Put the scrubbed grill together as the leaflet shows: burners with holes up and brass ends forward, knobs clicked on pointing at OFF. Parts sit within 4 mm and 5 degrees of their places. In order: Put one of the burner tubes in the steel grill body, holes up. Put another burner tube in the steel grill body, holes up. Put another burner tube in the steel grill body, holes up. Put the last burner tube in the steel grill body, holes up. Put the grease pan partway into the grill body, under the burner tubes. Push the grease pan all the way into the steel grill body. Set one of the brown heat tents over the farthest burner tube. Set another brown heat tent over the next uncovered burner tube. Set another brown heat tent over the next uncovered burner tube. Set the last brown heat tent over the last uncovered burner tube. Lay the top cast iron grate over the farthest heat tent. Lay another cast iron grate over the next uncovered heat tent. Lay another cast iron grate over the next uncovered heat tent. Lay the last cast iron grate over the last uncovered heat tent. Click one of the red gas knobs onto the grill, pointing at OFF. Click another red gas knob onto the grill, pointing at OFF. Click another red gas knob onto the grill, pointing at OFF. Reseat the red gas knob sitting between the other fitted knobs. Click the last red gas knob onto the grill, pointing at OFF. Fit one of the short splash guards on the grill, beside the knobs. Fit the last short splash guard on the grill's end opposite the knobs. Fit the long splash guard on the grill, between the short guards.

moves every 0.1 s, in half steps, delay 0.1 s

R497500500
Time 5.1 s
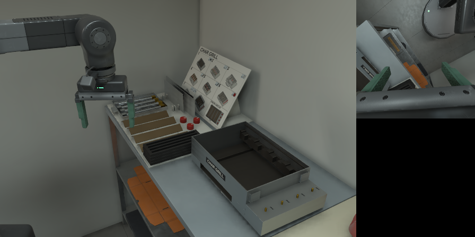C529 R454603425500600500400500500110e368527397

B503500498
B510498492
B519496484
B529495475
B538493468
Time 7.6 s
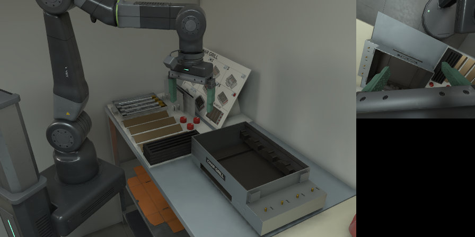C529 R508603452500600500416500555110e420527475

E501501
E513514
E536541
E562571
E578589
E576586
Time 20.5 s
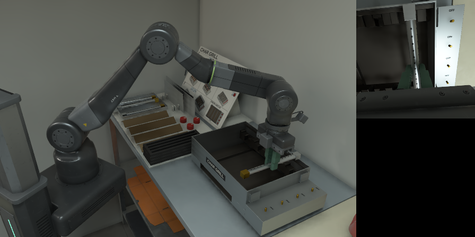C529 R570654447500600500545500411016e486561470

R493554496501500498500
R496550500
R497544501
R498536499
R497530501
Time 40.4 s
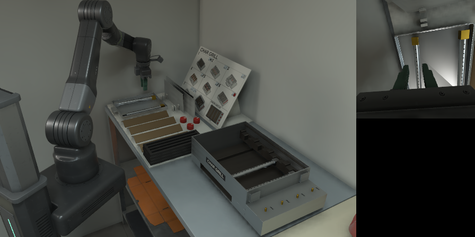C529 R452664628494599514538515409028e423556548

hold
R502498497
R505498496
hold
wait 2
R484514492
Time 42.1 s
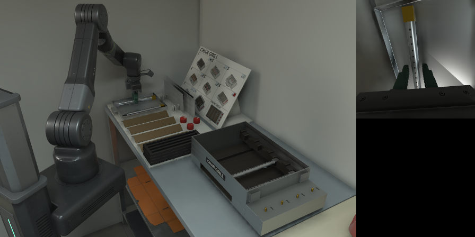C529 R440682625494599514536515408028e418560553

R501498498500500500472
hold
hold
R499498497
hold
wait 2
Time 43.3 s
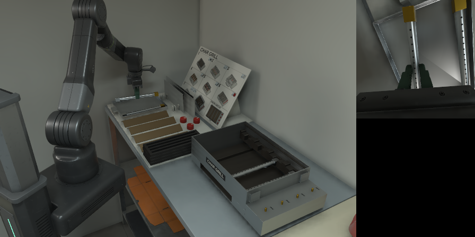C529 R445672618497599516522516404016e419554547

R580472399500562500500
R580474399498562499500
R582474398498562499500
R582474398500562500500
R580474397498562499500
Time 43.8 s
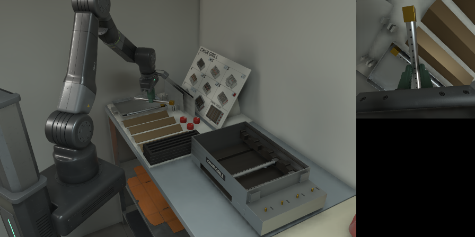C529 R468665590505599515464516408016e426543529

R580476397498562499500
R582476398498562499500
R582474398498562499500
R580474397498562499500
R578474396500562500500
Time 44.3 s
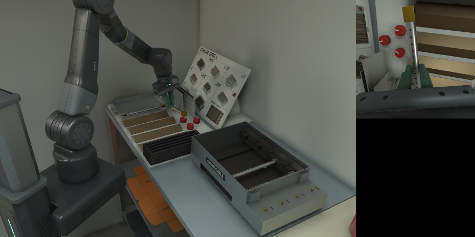C529 R490659562513599509419516444016e432537514

R580474397500562500500
R580474397498562499500
R580474397498562499500
R578474396498562499500
R578474396498564499500
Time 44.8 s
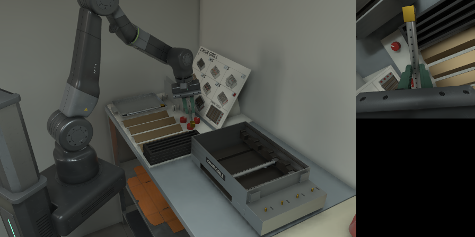C529 R512652534515599501401515500016e439535503

R579474398498564499500
R579474398498562499500
R577474397498562499500
R577474397498562499500
R576478399498562499500
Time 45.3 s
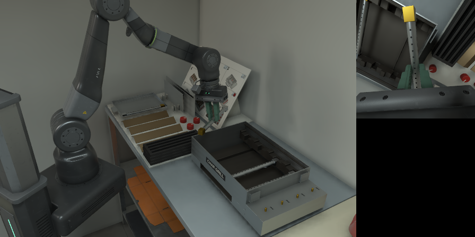C529 R533645506513599492419515556016e449537495

R574486402500560500500
R564508415500552500500
R549528434498540499500
R527540461498524499500
R511540483498510499500
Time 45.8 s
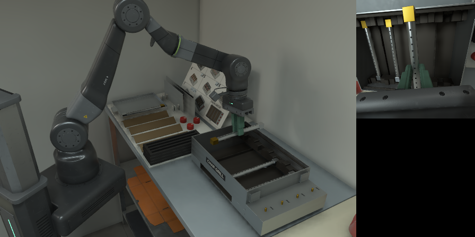C529 R551648483507599487453515587016e464544489

R500524496
hold
hold
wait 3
R497498501
R494498501
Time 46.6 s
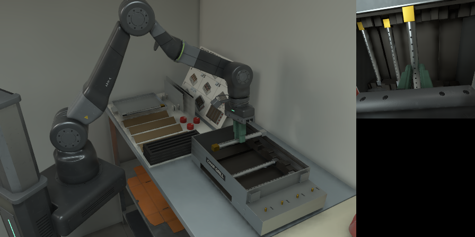C529 R552652482507599486455516588016e468546489

hold
hold
hold
R497522501
R499546502
R500554500
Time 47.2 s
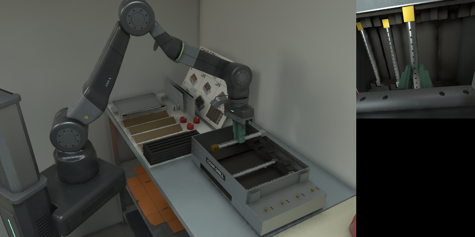C529 R551654482507599486455516588016e469547490

R498548499
R496542500
R497534501
R497528501
R497526501
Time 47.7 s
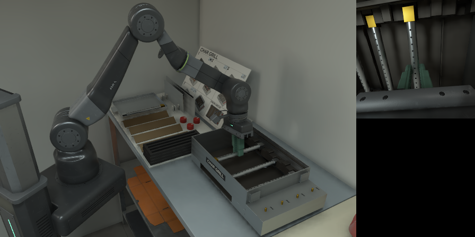C529 R551668482507599486455516588016e475552491

R496514500
hold
R498500499
hold
R498500499500500500512
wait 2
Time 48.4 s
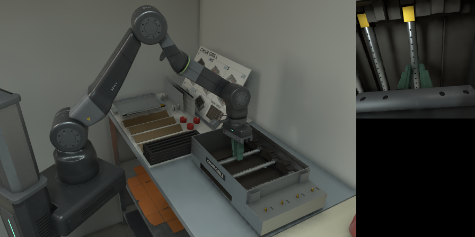C529 R551671483507599486455516588016e477553492

hold
hold
hold
hold
hold
R496468502
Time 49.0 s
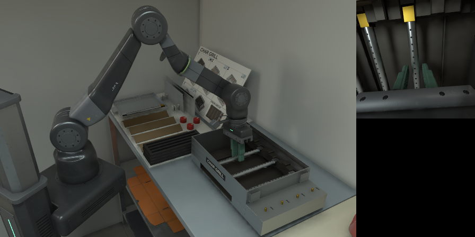C529 R551672482507599486455516588028e477554492

R494436506500500500494
R488412511500494500500
R482404521502484501500
R460428555502460501500
R437466588503434502500
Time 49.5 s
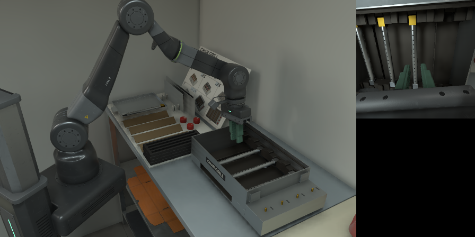C529 R549652487508599487447515583022e467546491

R426494605503422502500
R423508605502420504500
R423512605502422504500
R423514605502422504500
R421514606501420506500
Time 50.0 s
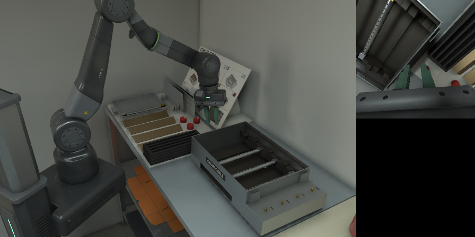C529 R528652515511599497404512526022e452538498

R421514606501420506500
R423514605501420503500
R422516604500420504500
R419514605500420504500
R422514604500420504500
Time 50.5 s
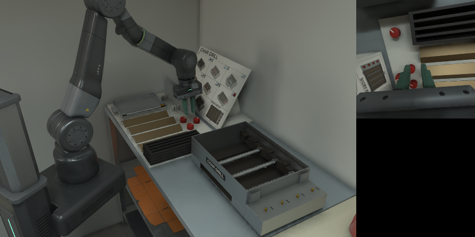C529 R507657545507600503413508451022e443537507

R422514604498420503500
R422516604498422503500
R420516603498422503500
R423514603498420503500
R424514601496420502500
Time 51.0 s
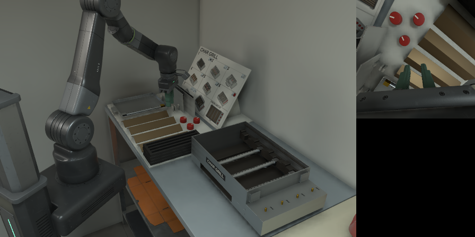C529 R486661573502600503471503404022e436540521

R426514598497424501500
R433512587499432502500
R444510573500442500500
R457508556500456500500
R469504542500468500500
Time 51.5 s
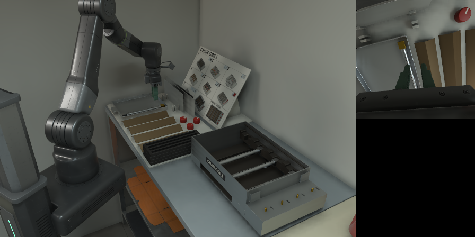C529 R468664597500600500535500406022e429547535

R483502523500482500500
hold
hold
hold
hold
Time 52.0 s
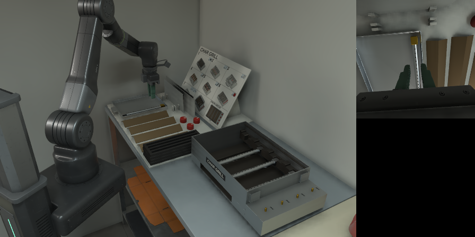C529 R465665602500600500545500411022e427549539

hold
R501498498
R502498497
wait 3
R489510495493500496500
R475522491487500494500
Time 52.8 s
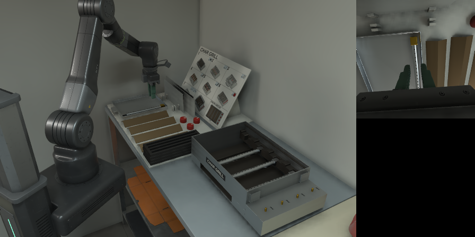C529 R465665601500600499545499411022e428549539

R463528488482500491500
R462530485480500490500
R464528486482500491500
R470526488485500493500
R479526489490500494500
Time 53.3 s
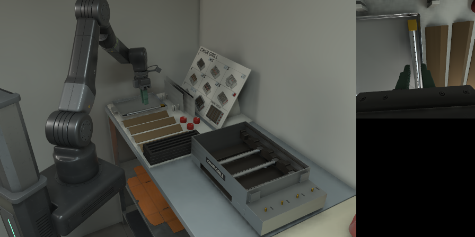C529 R455673599509598483544481412022e422553546

R488526490493500496500
R495526492
R500524493
R499514502
R495504508
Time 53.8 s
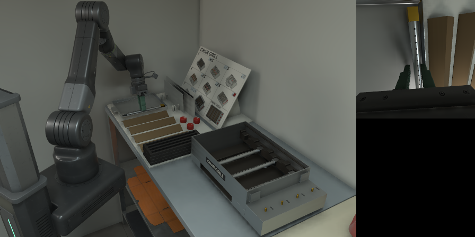C529 R453680597511597478543476413022e420557550

R496502507
hold
hold
R501502498505500503500
R501502498508500505500
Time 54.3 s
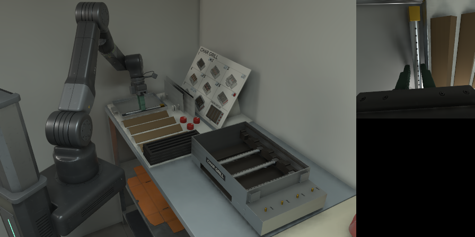C529 R452680598511597479543476413022e420558551

R501502498511502505500
R499502497511502505500
R500502496508500505500
R502500497510500504500
R501500498511500505500
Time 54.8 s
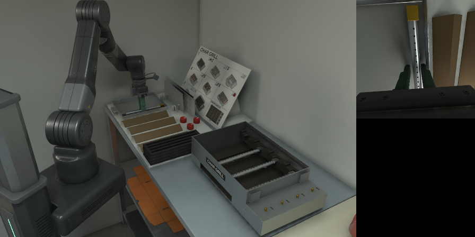C529 R452682598506599487544486411022e421556549

R499502497511500505500
R500502496510500504500
R500500496508500505500
R501500498508500505500
R501500498510502504500
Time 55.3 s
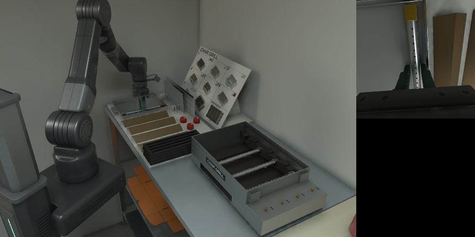C529 R453682598502600497544496410022e423554546

R499500497
R499500497502500501500
hold
R501498498500500500478
hold
R499498497
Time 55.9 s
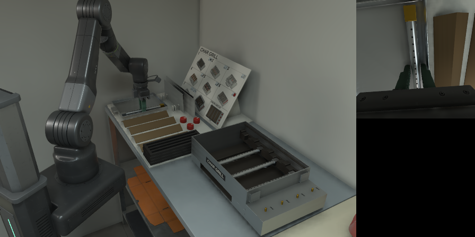C529 R453682598500600500543500410022e424553545

hold
hold
hold
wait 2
R503472495500504500500
R511446486500512500500
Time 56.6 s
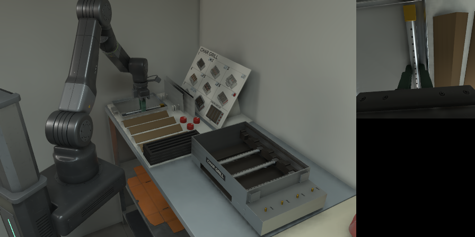C529 R453682598500600500543500410016e424553545

R537444457502536501500
R562456428500562500500
R578462415500576500500
R581466409500582500500
R582466408500584500500
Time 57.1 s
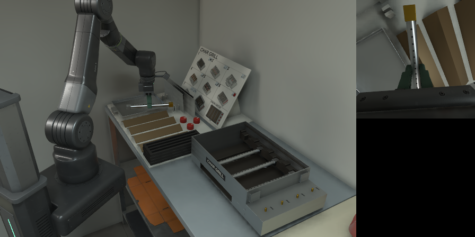C529 R465670584500600501502501400016e428544532

R582466408498582499500
R584468409498582499500
R582468408498584499500
R582466408497584501500
R582466408500584500500
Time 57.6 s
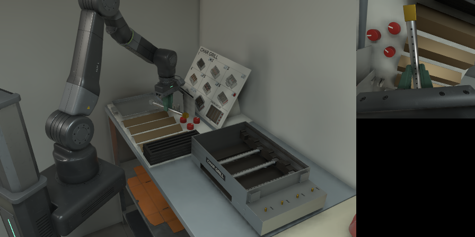C529 R488661559500600500429500429016e437539516

R582468408500584500500
R582466408498582499500
R584466409498582499500
R584468409498584499500
R584468409498584499500
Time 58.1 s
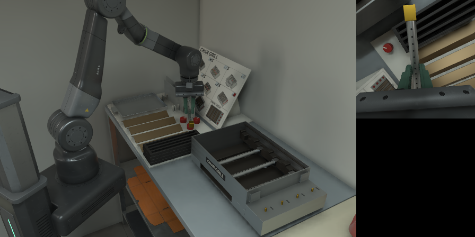C529 R511652534500600501400500502016e444537504

R582468408498584499500
R581470409500582500500
R579478413500580500500
R567500424498570499500
R552524441498554499500
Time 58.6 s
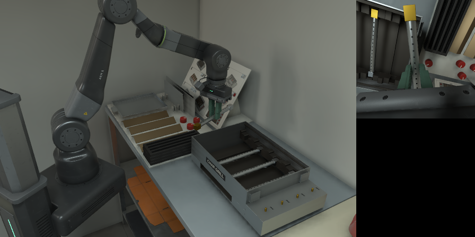C529 R534645509500600501432499573016e455540495

R531538465498532499500
R511538486498514499500
R499524497
R497506501501500498500
hold
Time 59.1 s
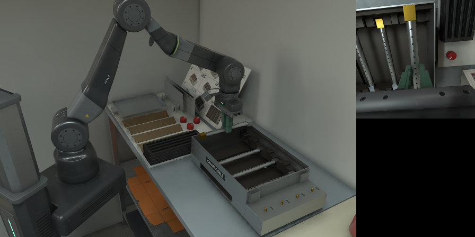C529 R542653501500600500455500589016e464545494

hold
hold
hold
R494496501
hold
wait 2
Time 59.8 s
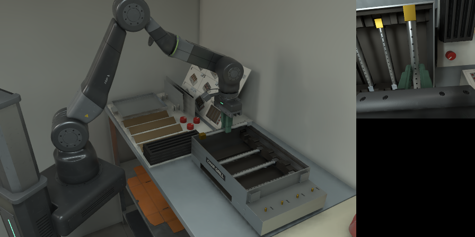C529 R542653501500600500455500589016e464544494

R498522499
R498546499
R498554499
R497550501
R497542501
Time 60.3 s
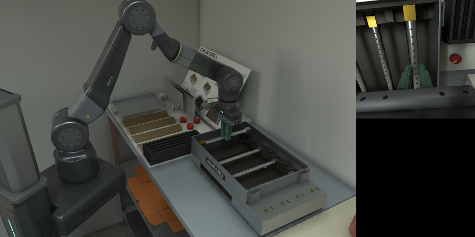C529 R542663501500600500455500589016e468547495

R497534501
R497528498
R497524498
R498514499
R497504501
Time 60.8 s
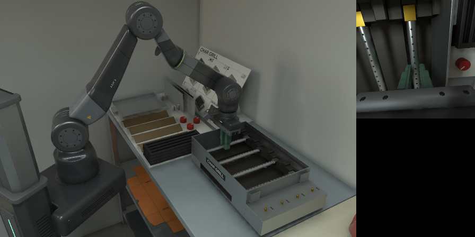C529 R542672501500600500455500589016e473551496

hold
hold
R497500501500500500512
hold
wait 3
R498498499
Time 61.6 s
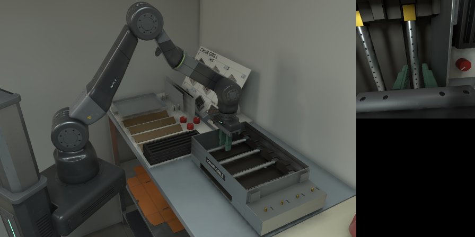C529 R542672501500600500455500589028e473551497

hold
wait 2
R497468501
R496434500500500500485
R488410504
R476406515
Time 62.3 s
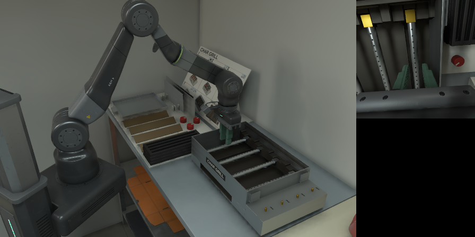C529 R542663501500600500455500589028e470549496

R444432543
R412468567
R399494580
R396508581
R397516579
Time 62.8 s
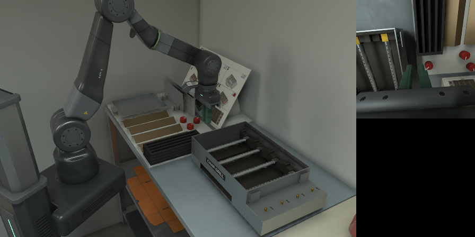C529 R522652517500600500455500589013e452538497

R397516579
R396516581
R396516581
R396516581
R399516580
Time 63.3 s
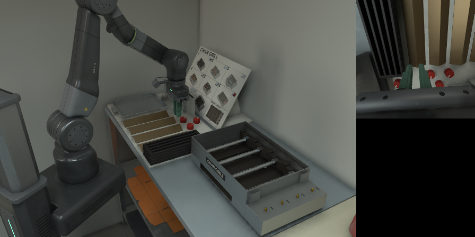C529 R494656539500600499455501589013e437535504

R399516580
R398516582
R396516581
R397516579
R399516580
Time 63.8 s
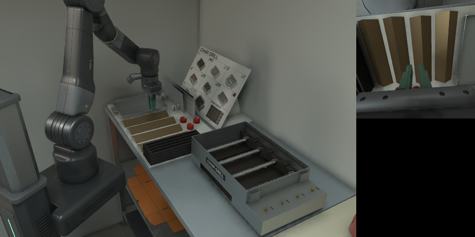C529 R466661562501600499455501589013e426535512

R403516578
R413514570
R425512562
R442510546
R458506533
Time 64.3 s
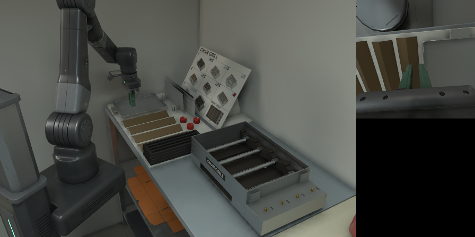C529 R442665581501600499455501589013e416538523

R478504517
R494500506
R500498500
hold
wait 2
R502500497
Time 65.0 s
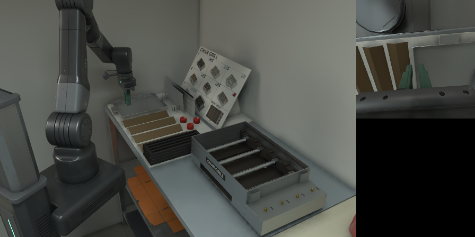C529 R438666584500600500455500589013e414539526

R505500496
hold
hold
hold
R508524503
R515548507500502500500
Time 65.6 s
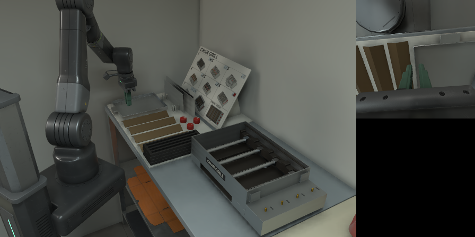C529 R438666584500600500455500589013e414539526

R513560506
R508556503
R503548499
R501538498
R499520497
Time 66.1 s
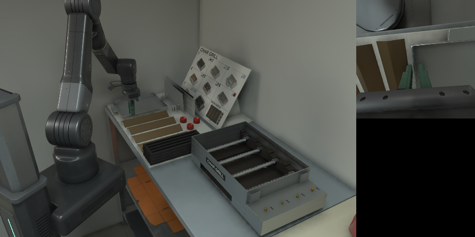C529 R441680585500600499455500590013e417546537

hold
hold
R500498500500500500487
hold
hold
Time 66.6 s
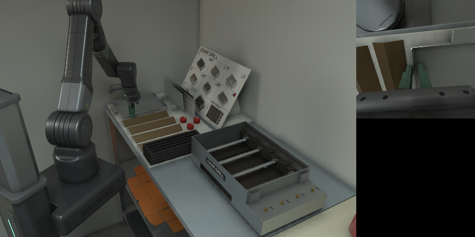C529 R441683585500600500455500590013e417548539

hold
hold
hold
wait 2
R499468497
R502438489
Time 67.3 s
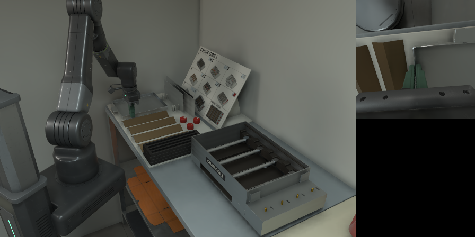C529 R441683585500600499456501590002e417548539

R513434461
R524446425
R530458408504498500500
R532470402
R532476397
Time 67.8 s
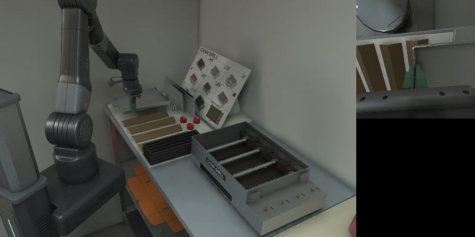C529 R446668569499600500454500589002e418537522

R532478397501498498500
R531478399
R531476399
R534476398
R534478398501498498500
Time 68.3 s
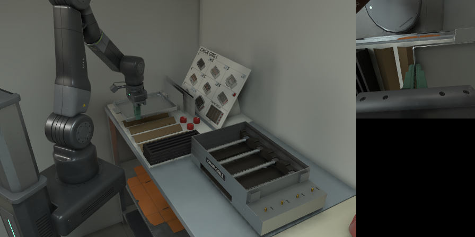C529 R455662541499600500454500589002e418530501

R533478400
R531478399501498498500
R531478399
R533478400
R534478401500498500500
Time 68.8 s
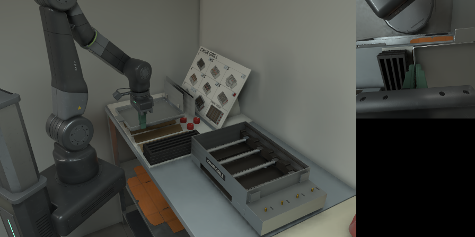C529 R464657513499600501452499588002e414527484

R533478400
R533476400501498498500
R534476398
R534478398
R534478401
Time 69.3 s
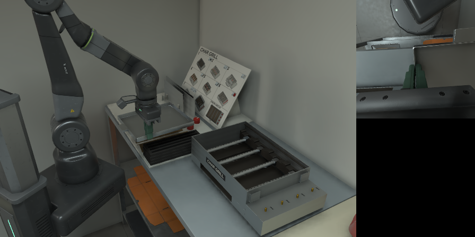C529 R473651485499600501451498587002e409527477

R533478400500498500500
R534478398
R536478399
R533478400500498500500
R533478400
